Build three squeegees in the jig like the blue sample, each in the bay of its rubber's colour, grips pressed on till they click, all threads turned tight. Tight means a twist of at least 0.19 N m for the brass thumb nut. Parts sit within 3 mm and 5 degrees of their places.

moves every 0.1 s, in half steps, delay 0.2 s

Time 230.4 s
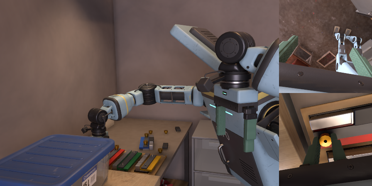C510 R450636560500600501548500588023e508566608 L552560407500600500479500598110e608541369

R500500500500612502500
R500500500500612500500
R500500500500604500500e500492498
R500500500500566500500
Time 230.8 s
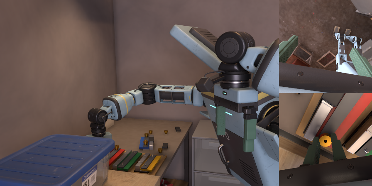C510 R450636560500600501597500524023e508566608 L552560407500600500479500598110e608541369

hold
R500500500500504502500
hold
hold
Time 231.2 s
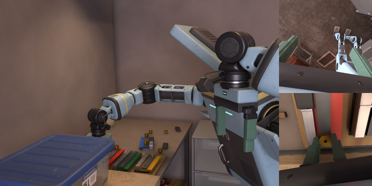C510 R450636560500600501599500485023e508565608 L552560407500600500479500598110e608541369

R498500500500500500510
hold
hold
hold
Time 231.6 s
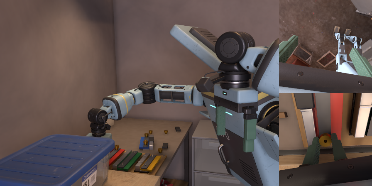C510 R450636560500600501599500485033e508565608 L552560407500600500479500598110e608541369

R500500502500492500500
R500500500500456500500
R500498500500418500500
R502498500500400500500
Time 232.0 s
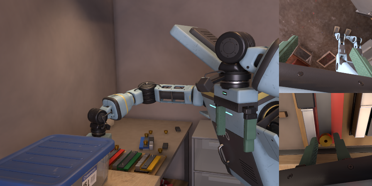C510 R449636560500600501600500491033e508565608 L552560407500600500479500598110e608541369

R500500500500402500500
R500502500500436500500
R500502500500476500484
hold
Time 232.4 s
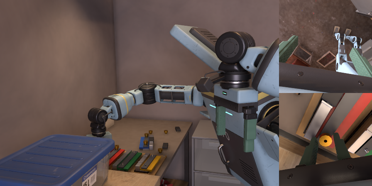C510 R450636560500600500583500556033e509566608 L552560407500600500479500598110e608541369

hold
hold
R500500500500506500500
R500500500500530500500
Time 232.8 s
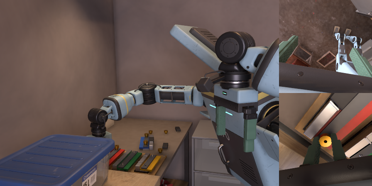C510 R450636560500600500580500559023e509566609 L552560407500600500479500598110e608541369

R500500500500556500500e500490498
R500500500500568500500
R500500500500566500500
R500500500500542500500
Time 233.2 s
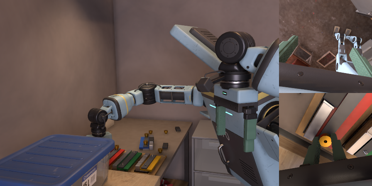C510 R450637560500600500594500535023e508565608 L552560407500600500479500598110e608541369

R500500500500516500500
hold
hold
R500500500500502500511
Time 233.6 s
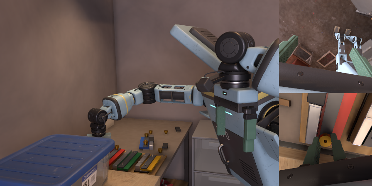C510 R450637560500600501599500512023e508565608 L552560407500600500479500598110e608541369

hold
hold
hold
hold
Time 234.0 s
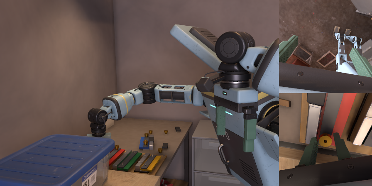C510 R450637560500600501599500511034e508565608 L552560407500600500479500598110e608541369

hold
R500478500
R504460506500500500512
R525462535
R549478566498502500500
R562490587
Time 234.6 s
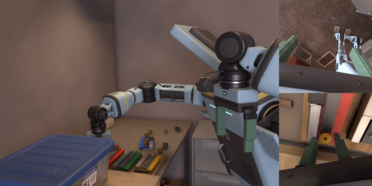C510 R450631561500600501599500511044e511562612 L552560407500600500479500598110e608541369

R564498591
R566502591
R566502591500502498500
R566500591
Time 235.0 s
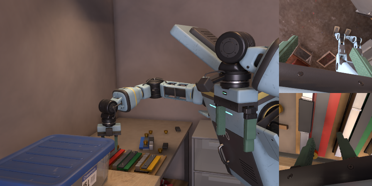C510 R463629579499600500599501510046e525562631 L552560407500600500479500598110e608541369

R566502593
R566502593500502500500
R566502593
R566500591500502498500
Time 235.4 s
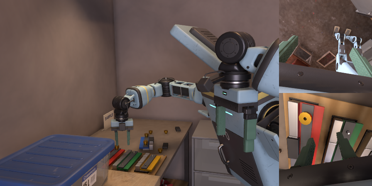C510 R477630599499600500600501509046e544565645 L552560407500600500479500598110e608541369

R566502593
R566502593
R568502591500502500500e597520520
R568500593e595522518
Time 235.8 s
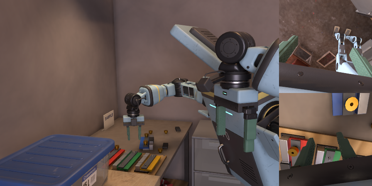C510 R491630619500600500600500508046e564568653 L552560407500600500479500598110e608541369

R566500591e590522510
R566500593502502500500e586520504
R566504593e580520497
R566502591500502498500
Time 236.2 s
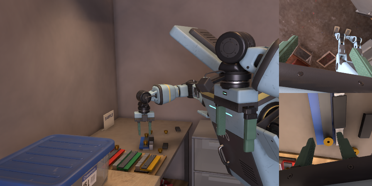C510 R506630639499600500600501507046e585572655 L552560407500600500479500598110e608541369

R568500593
R566500593500502500500
R566502593e550508490
R566500593502502500500e549512488
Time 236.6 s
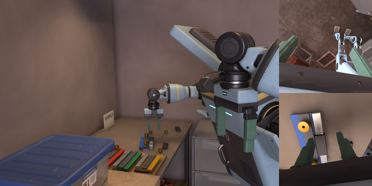C510 R520630659500600499600500505046e599574654 L552560407500600500479500598110e608541369

R566502591e538506490
R566502591500502500500e530500491
R566500593500502500500e522500493
R566500593502502500500e514496497
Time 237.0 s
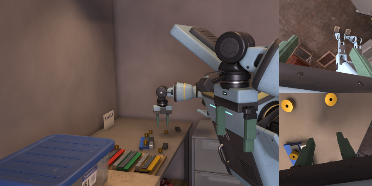C510 R534630679500600500600500504046e608576652 L552560407500600500479500598110e608541369

R566500591502502500500e508494498
R566500591e500496500
R562502587502502498500e488498503
R553500574e482498505
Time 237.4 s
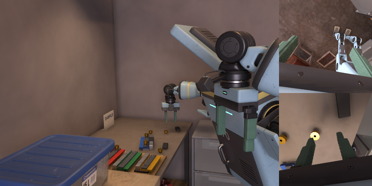C510 R548630699499600499600501503046e610575651 L552560407500600500479500598110e608541369

R542500558
R521500531
R506500510
hold
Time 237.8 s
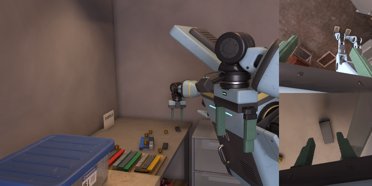C510 R558631714500600500600500502046e606574652 L552560407500600500479500598110e608542369

hold
R497528484
R493556470
R493562468
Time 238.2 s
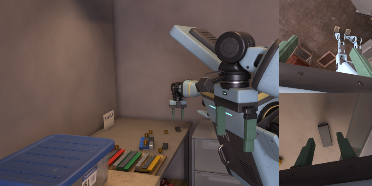C510 R558631714500600500600500502046e607575652 L552560407500600500479500598110e608542369

R495554476
R499546486e502522498
R498538494
R500522498
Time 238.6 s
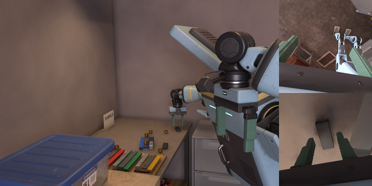C510 R558644708500600500600500502046e610579651 L552560407500600500479500598110e608541369

R500508500
hold
R500500500500500500460
R500500500500500500460
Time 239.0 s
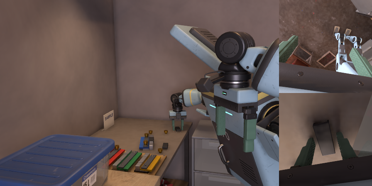C510 R557648708500600500600500502046e609580650 L552560407500600500479500598110e608541369

R500500500500500500460
hold
hold
R500500500500500500463
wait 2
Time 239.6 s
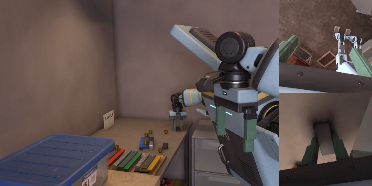C510 R557648708500600500600500502028e609580650 L552560407500600500479500598110e608541369

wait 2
R500474500
R498444500
R496418496498496500500e508474500
R489406484498488500500e510472500
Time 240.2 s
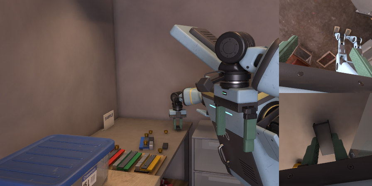C510 R557642708500600500600500502028e610578651 L552560407500600500479500598110e608541369

R470428453500470500500e514480499
R449462422500450500500e516492495
R438488405500438500500e506500498
R434498401498436500500e496500502
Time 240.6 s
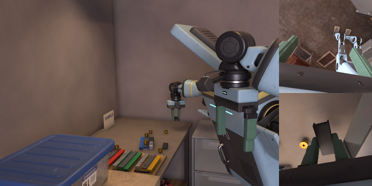C510 R551627698500600501597500523028e613574650 L552560407500600500479500598110e608541369

R434502401498436500500e490500504
R432502397498434500500e480500507
R434500399498434502500e474498509
R436500401498436502500e468496511
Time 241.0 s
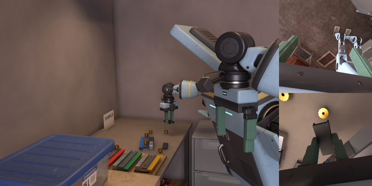C510 R538627676500600501575499566028e611574651 L552560407500600500479500598110e608541369

R436500401498436500500e457498512
R434500399500436500500
R434502399500436500500
R434498401498438502500
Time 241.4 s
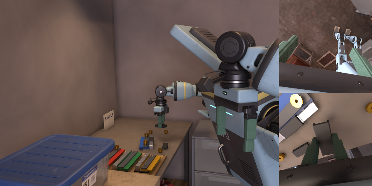C510 R524627655500600500536499593028e602573653 L552560407500600500479500598110e608542369

R436500401498438500500
R436500401498436500500
R436500401500436500500
R436498401500436502500
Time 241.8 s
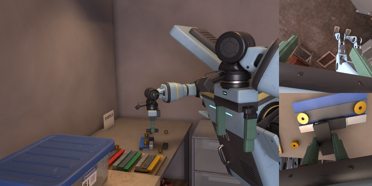C510 R510627633500600500489500599028e585570656 L552560407500600500479500598110e608542369

R434498401500436502500
R434500401498436500500
R436500401498436500500
R436498401500438502500e395486464
